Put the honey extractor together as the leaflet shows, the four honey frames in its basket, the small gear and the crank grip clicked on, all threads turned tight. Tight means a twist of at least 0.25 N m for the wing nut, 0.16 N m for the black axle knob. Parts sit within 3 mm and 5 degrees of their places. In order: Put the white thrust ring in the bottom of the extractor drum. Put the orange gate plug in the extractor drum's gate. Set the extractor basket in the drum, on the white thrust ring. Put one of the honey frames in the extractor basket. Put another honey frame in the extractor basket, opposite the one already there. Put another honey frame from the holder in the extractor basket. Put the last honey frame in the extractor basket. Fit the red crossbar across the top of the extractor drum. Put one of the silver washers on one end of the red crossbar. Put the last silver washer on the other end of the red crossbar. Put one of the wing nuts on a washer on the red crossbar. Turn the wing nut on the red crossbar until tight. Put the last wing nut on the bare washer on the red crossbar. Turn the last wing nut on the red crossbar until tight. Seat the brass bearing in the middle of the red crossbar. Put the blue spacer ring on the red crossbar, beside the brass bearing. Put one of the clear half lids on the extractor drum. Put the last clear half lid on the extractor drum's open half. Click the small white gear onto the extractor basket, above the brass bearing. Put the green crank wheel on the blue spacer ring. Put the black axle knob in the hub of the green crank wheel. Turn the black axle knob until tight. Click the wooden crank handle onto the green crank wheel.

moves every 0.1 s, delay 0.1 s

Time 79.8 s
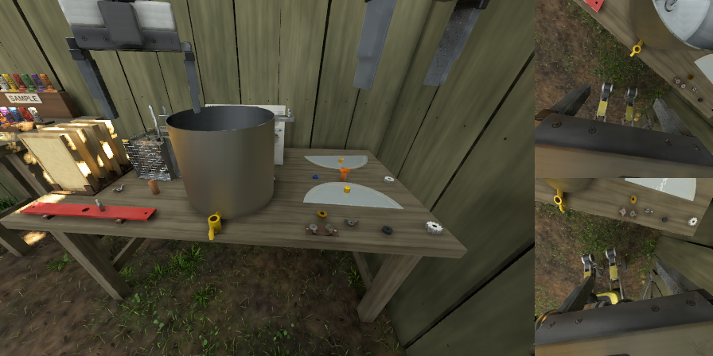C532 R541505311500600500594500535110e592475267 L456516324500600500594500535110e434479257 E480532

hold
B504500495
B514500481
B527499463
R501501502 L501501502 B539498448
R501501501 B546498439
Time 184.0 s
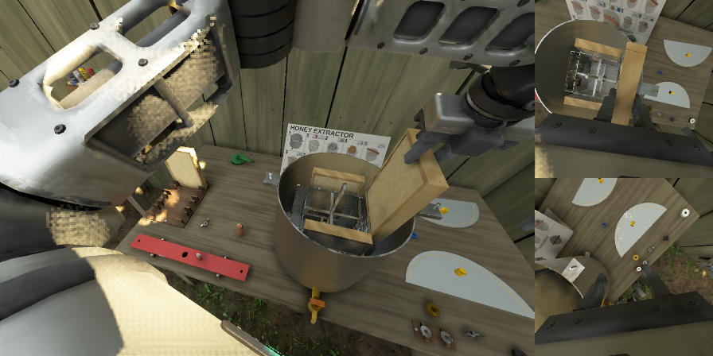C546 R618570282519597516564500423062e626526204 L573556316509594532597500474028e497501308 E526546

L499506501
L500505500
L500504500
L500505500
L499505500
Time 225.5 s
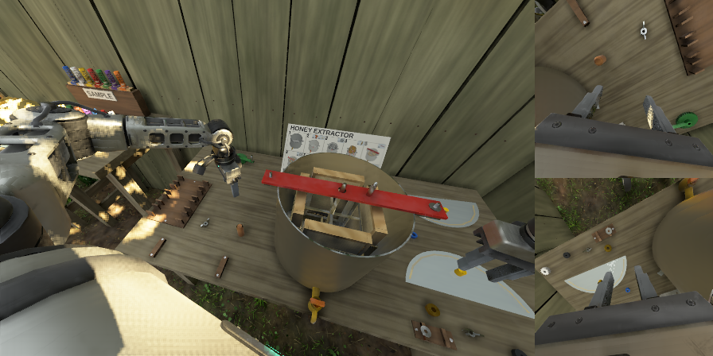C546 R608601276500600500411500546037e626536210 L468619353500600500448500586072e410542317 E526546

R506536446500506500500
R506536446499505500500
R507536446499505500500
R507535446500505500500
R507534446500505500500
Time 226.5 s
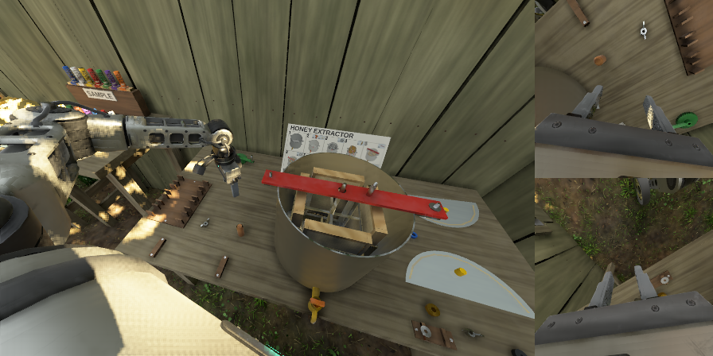C546 R615638218500600500421500561037e617529172 L468619353500600500448500586072e410542317 E526546

R503510480
R501504492
hold
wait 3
R500500501
R500500502
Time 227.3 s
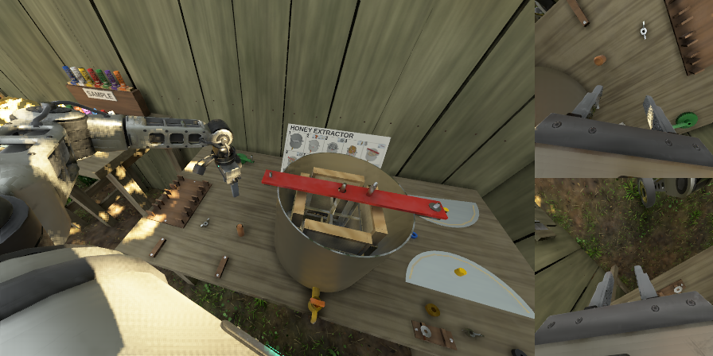C546 R616642211500600500421500562037e616527171 L468619353500600500448500586072e410542317 E526546

hold
hold
hold
B500500504
B500500515
B500500531
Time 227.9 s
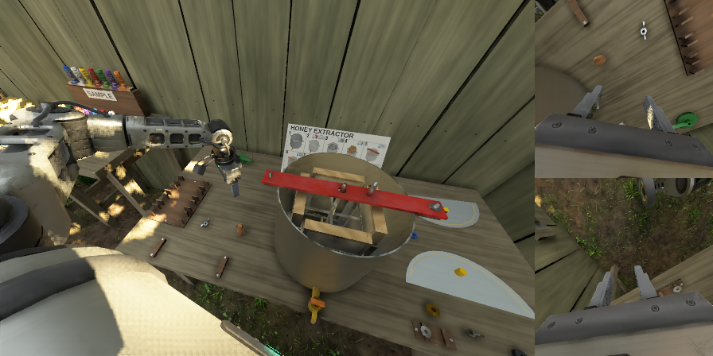C546 R616642212500600500421500562037e616528171 L468619353500600500448500586072e410542317 E526546

B500500547
R500500501 L499500500 B500500559
L499500500 B499500566
L499500500 B499500569
B500500567
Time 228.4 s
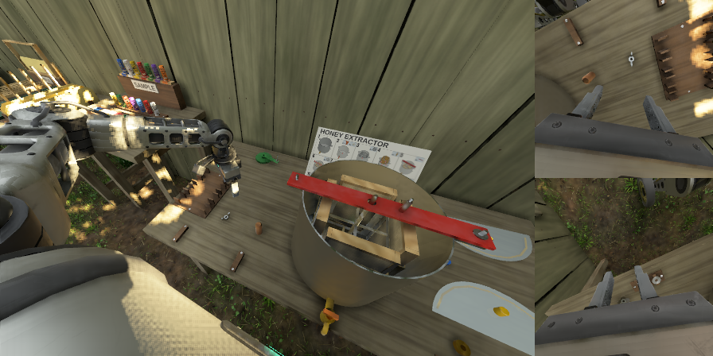C546 R616642212500600500421500562037e616528171 L468619353500600500448500586072e409542316 E526546

B500500561
B500500550
B500500536
L501500500 B500500519
R500500499
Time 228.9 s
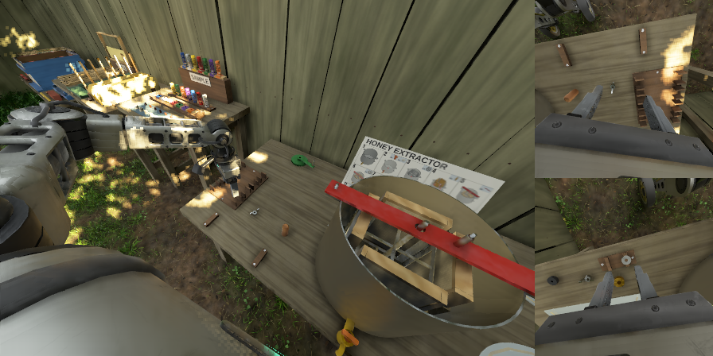C546 R617642212500600500421500562037e616528171 L468619353500600500448500586072e409542316 E526546

L502500500
R500500499
L500500500
hold
hold
R500509500
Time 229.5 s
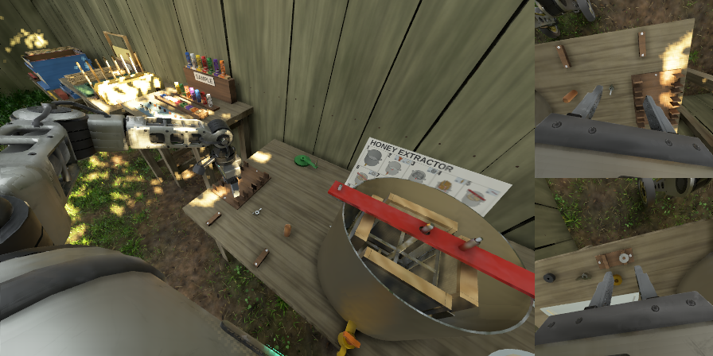C546 R616642211500600500421500562037e616528171 L468619353500600500448500586072e410542317 E526546

R500520501
R501528501
R501531500
R500530501
R500528501500499500500
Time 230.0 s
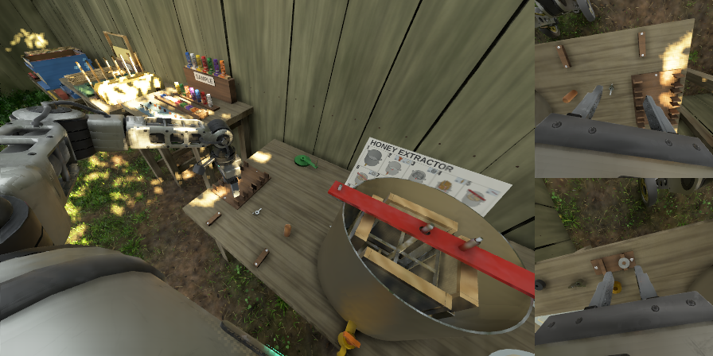C546 R617653212500600500421500562037e619534177 L468619353500600500448500586072e410542317 E526546

R501523500
R500517500500500500500
R500509500
R500503500
hold
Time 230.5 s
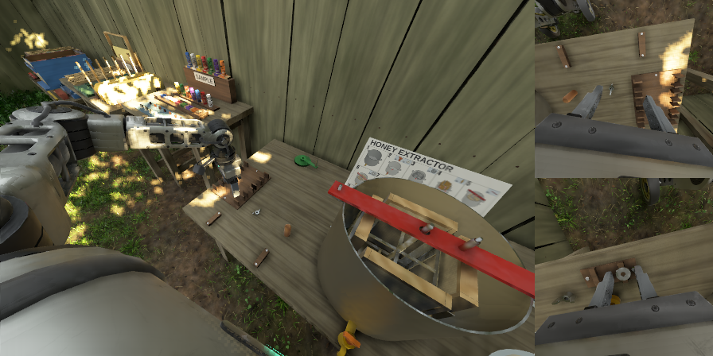C546 R617664212500600500421500561037e621542184 L468619353500600500448500586072e410542317 E526546

R500500500500500500462
hold
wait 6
R500500499
hold
hold
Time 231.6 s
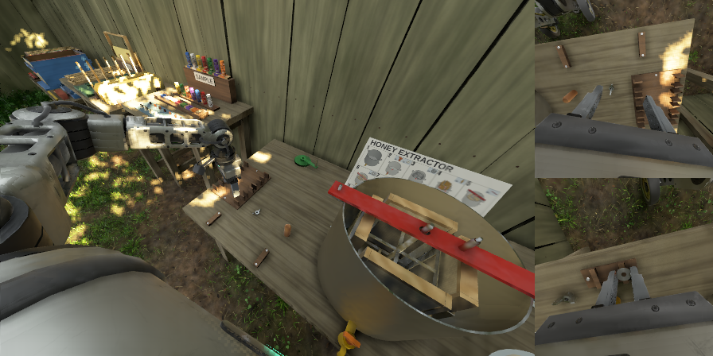C546 R617664212500600500421500561024e621542184 L468619353500600500448500586072e410542317 E526546

hold
R500490500
R500478500
R500462501 L500500500
R500449502
R499441505500499501500
